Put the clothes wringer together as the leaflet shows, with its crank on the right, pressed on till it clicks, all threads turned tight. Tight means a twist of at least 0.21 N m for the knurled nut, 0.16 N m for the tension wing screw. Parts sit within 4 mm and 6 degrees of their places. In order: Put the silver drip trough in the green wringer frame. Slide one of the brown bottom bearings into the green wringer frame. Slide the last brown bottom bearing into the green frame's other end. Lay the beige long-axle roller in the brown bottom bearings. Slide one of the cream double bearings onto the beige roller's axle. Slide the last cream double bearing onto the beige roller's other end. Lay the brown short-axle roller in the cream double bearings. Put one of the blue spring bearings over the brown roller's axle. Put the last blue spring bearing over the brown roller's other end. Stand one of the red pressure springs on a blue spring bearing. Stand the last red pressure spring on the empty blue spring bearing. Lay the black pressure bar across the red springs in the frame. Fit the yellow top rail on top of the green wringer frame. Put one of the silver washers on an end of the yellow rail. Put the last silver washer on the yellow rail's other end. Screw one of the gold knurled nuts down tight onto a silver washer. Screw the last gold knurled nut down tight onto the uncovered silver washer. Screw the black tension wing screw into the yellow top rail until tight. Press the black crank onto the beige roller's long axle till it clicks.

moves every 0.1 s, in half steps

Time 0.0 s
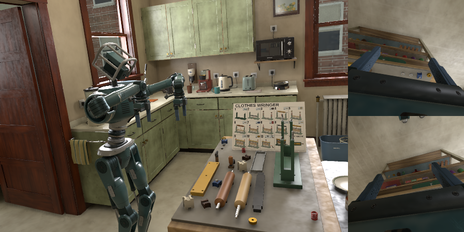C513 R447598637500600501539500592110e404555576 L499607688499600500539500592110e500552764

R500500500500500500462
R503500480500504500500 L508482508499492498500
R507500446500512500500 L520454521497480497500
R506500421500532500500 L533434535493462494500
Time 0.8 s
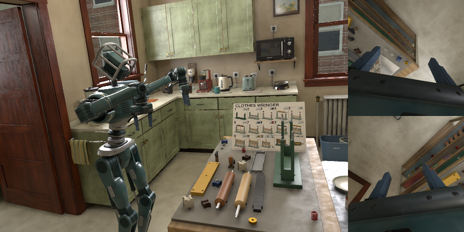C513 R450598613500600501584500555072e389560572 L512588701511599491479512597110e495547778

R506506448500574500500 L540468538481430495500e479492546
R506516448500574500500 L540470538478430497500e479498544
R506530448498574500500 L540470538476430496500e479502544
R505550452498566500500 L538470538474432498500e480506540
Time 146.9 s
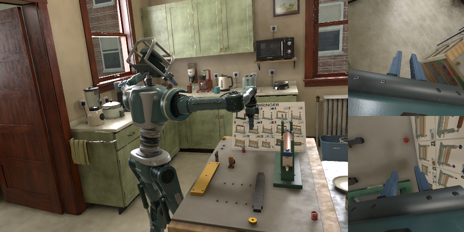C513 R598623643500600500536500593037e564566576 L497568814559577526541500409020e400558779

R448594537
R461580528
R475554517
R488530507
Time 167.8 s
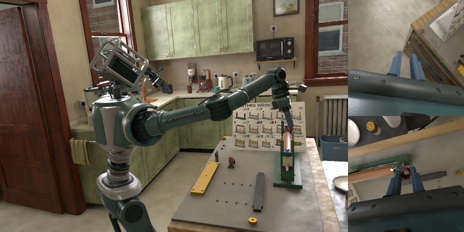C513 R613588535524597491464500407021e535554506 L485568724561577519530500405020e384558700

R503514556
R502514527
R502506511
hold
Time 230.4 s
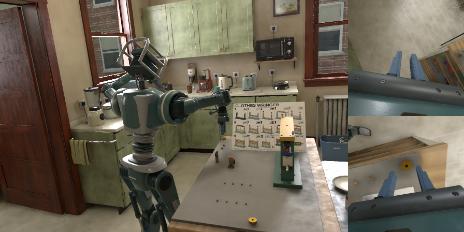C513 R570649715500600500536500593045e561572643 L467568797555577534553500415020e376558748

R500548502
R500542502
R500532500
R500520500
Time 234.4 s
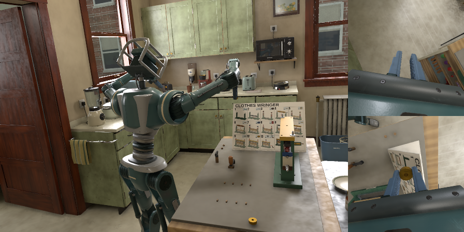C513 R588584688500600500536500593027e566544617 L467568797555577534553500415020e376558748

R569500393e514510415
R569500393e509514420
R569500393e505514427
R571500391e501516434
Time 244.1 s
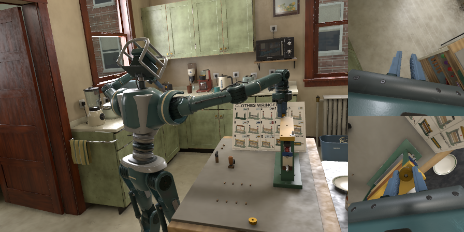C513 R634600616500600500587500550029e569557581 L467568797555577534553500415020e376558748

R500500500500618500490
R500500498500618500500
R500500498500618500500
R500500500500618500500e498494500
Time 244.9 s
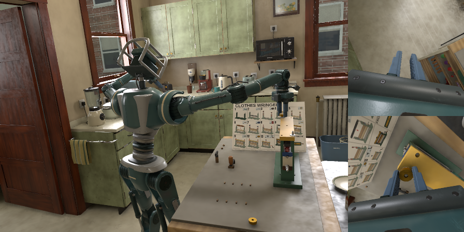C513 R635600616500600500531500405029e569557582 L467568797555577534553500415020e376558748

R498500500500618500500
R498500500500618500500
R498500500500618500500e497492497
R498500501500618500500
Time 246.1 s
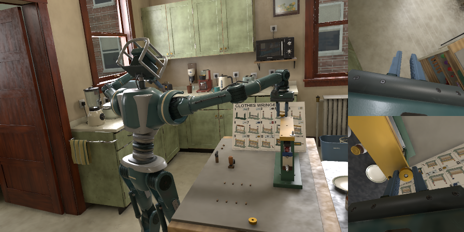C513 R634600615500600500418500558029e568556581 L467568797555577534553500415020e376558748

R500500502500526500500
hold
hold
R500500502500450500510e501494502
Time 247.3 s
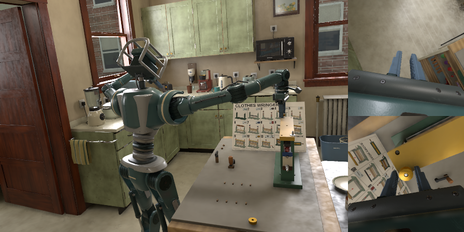C513 R634600616500600500456500410038e568556581 L467568797555577534553500415020e376558748

R500500498500382500500
R500500500500382500500
R500500500500382500500
R502500500500382500500
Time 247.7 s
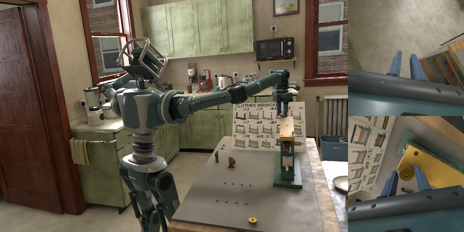C513 R634600616499600500543500410038e569557582 L467568797555577534553500415020e376558748

R502500500500382500500e496496499
R500500500500382500500
R500500500500382500500
R500502500500382500500
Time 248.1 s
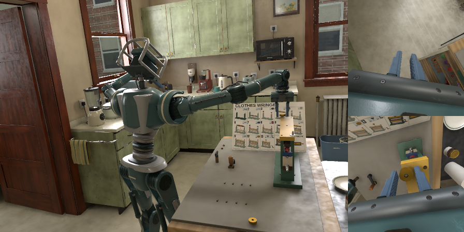C513 R634600616500600499594500466038e569557582 L467568797555577534553500415020e376558748

R500500500500382500500
R500500500500382500500
R500500500500382500500
R500500500500382500500e500496500
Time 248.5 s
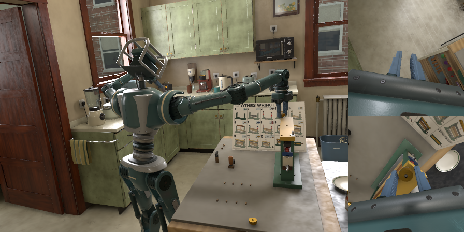C513 R634600616500600500586500551038e569558581 L467568797555577534553500415020e376558748

R500500500500382500500
R500498500500382500500
R500500500500388502500
R500500500500414500500
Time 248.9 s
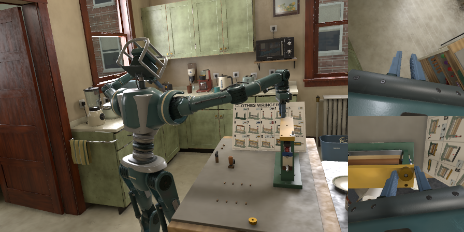C513 R634600616500600500508500600038e569557582 L467568797555577534553500415020e376558748

R500500500500446500500
R500500500500474500500
hold
R500500500
hold
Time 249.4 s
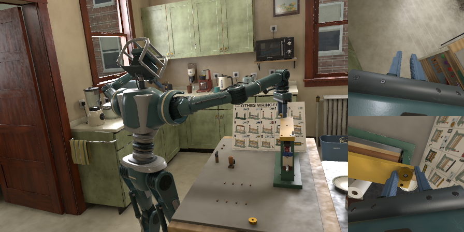C513 R634600616500600500490500599038e569558581 L467568797555577534553500415020e376558748

R500500498500508500483
R500500500500550500500
R500500500500594500500
R500500500500614500500e498494500
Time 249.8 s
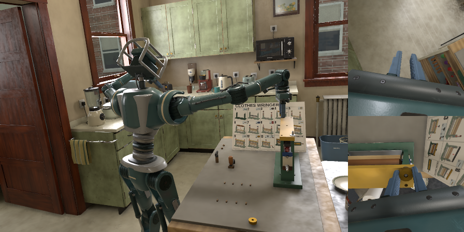C513 R634600616500600500516500599028e569558581 L467568797555577534553500415020e376558748

R500500500500616500500
R500500500500618500500
R500500500500618500493
R500500500500618500504
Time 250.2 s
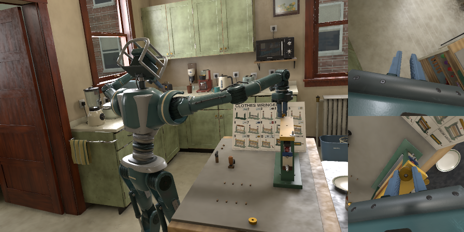C513 R634600616500600500591500541027e569557581 L467568797555577534553500415020e376558748

R500500500500618500500
R500500500500618500500
R500500500500618500500e498492500
R500500500500618500500
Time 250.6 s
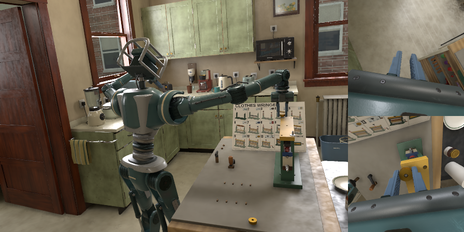C513 R635600616500600500589500455027e569557582 L467568797555577534553500415020e376558748

R500500500500618500500
R500500500500618500500
R500500500500618500500
R500500500500618500500
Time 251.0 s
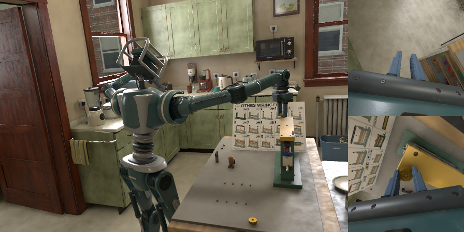C513 R635600616500600500521500402027e569557582 L467568797555577534553500415020e376558748

R500500500500618500500
R500500500500618500500
R500500500500618500500e498492500
R500500500500618500500
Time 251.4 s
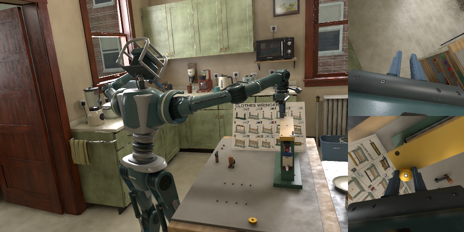C513 R635600616500600500437500422027e568556581 L467568797555577534553500415020e376558748

R500500500500618500500
R500500500500618500500
R500500500500618500500
R500500500500618500500
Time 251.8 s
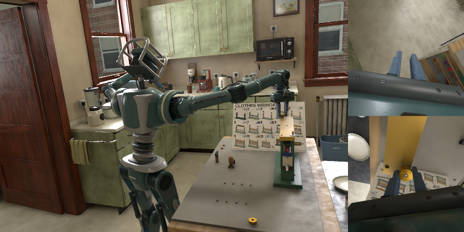C513 R635600615500600500400500500027e568556581 L467568797555577534553500415020e376558748

R500500500500614500500
R500500500500586500500
R500500500500554500500
R500500500500528500500
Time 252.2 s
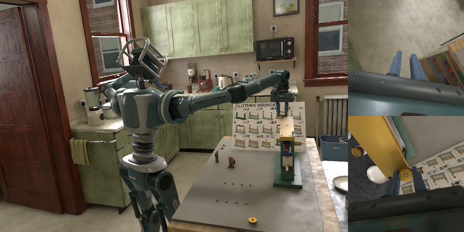C513 R634600616500600500420500560027e568556581 L467568797555577534553500415020e376558748

hold
hold
R500500500500450500511e498494500
R500500500500400500500
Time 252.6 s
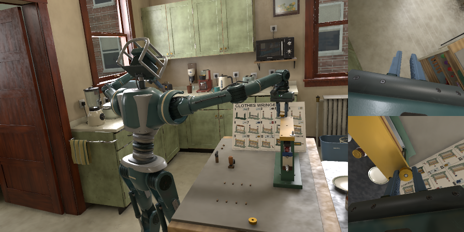C513 R634600615500600500415500552027e568556581 L467568797555577534553500415020e376558748

R500500500500382500500
R500500500500382500500
R500500500500382500500
R500500500500382500500
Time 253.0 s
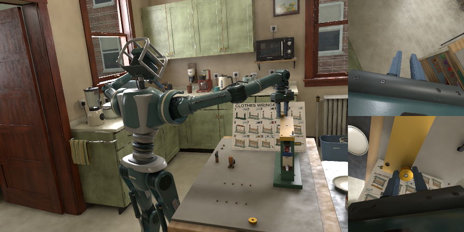C513 R634600616500600500406500466034e568556581 L467568797555577534553500415020e376558748

R500500500500382500500
R500500500500382500500e498496500
R500500500500382500500
R500500500500382500500
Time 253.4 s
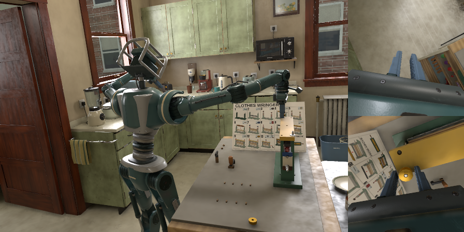C513 R634600616500600500467500406038e568556582 L467568797555577534553500415020e376558748

R500502500500382500500
R500500500500382500500
R500500500500382500500
R500500500500384500500
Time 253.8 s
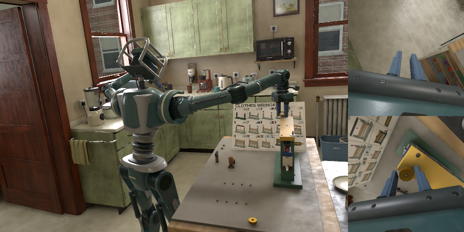C513 R634600616500600500553500415038e569557582 L467568797555577534553500415020e376558748

R500500500500384500500e497498497
R500500500500382500500
R500500500500382500500
R500500500500382500500
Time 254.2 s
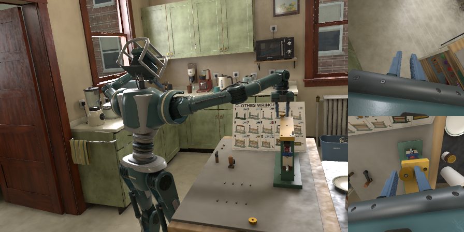C513 R634600616500600499597500476038e569557581 L467568797555577534553500415020e376558748

R500500500500382500500
R500500500500382500500
R500500500500382500500e500496500
R500500500500382500500
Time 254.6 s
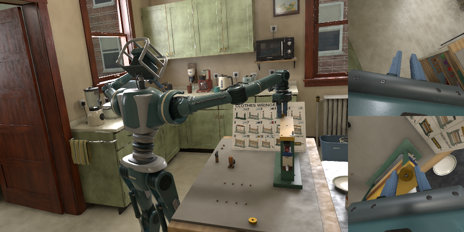C513 R634600615500600500580500560038e569557581 L467568797555577534553500415020e376558748

R500498502500382500500
R500500500500388502500
R500500500500414502500
R500500500500444500500
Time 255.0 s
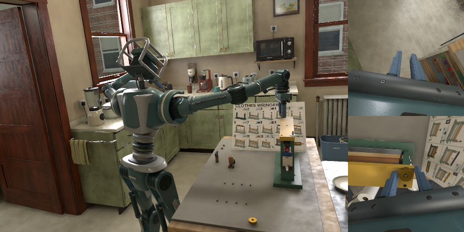C513 R634600616499600500502500600038e569558582 L467568797555577534553500415020e376558748

R500500500500474500500
R500500500500492500500
hold
hold
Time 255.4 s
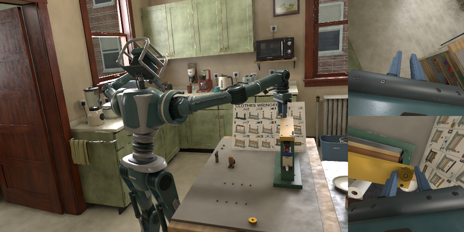C513 R634600616499600500490500599038e569558581 L467568797555577534553500415020e376558748

R500500498500550500483
R500500498500600500500
R500500500500618500500e497496497
R500500500498618500500
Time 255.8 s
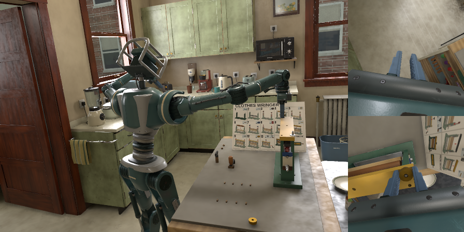C513 R634600616499600500547500588029e569558581 L467568797555577534553500415020e376558748

R500500500498618500500
R500500500500618500500
R500500500500618500490
R500500500500618500500e498496500
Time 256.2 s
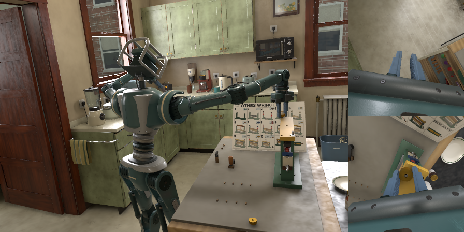C513 R634600616500600500598500520029e569558582 L467568797555577534553500415020e376558748

R500500500500618500500
R500500500500618500500
R498500500500618500500
R498500500500618500500
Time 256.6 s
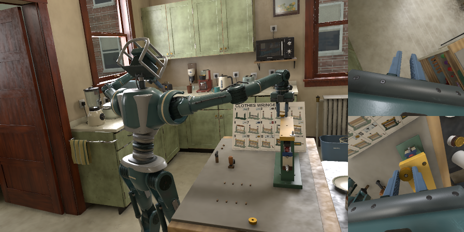C513 R635600616500600500584500445029e569557582 L467568797555577534553500415020e376558748

R498500500500618500500e497492497
R498500500500618500500
R498500500500618500500
R498500500500618500500
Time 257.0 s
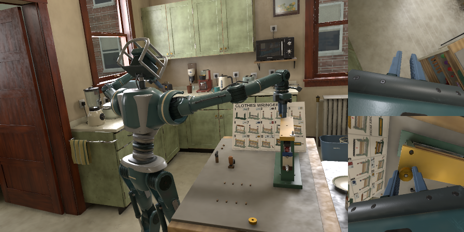C513 R635600616500600500499500400029e568556581 L467568797555577534553500415020e376558748

R498502500500618500500
R498502500500618500500
R498502500500618500500
R498502500500618500500
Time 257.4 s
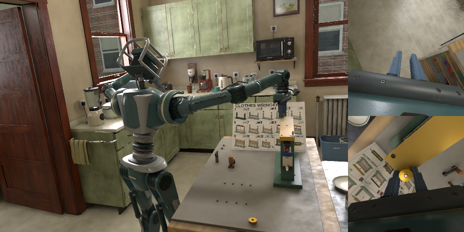C513 R635600615500600500422500438029e568557581 L467568797555577534553500415020e376558748

R498502500500618500500
R500502500500618500500e498492500
R500502500500618500500
R500502500500614500500
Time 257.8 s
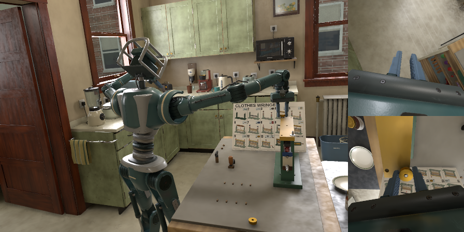C513 R634600615500600500401500511029e568556581 L467568797555577534553500415020e376558748

R500502500500588500500
R500502500500556500500
R500502500500528500500
hold
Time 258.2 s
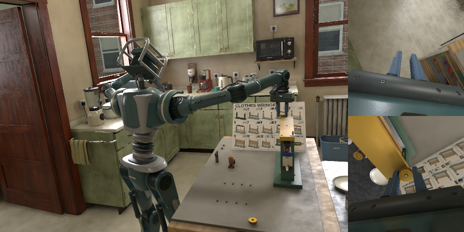C513 R634600615500600500423500564029e568556581 L467568797555577534553500415020e376558748

hold
R500502500500450500510
R500502500500400500509
R500502502500382500500
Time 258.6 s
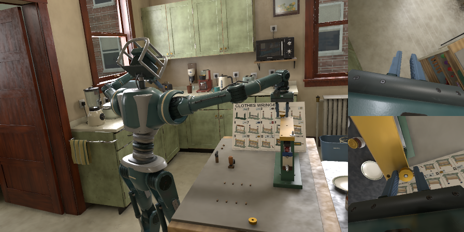C513 R634600615500600500406500533038e568556581 L467568797555577534553500415020e376558748

R500500502500380500500
R500498500500382500500
R500498498500382500500e498496500
R500500500500382500500
